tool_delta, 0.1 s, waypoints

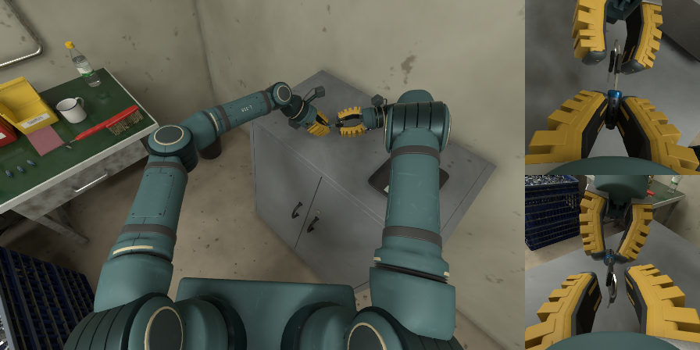R 259 556 574, -93 35 6, -6 -32 95, 25. L 202 565 572, 81 58 -5, -6 1 -100, 10. Camera 641, 0 83 56, 100 0 0

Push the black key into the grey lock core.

R500500500499500499475 L501500499500500500499
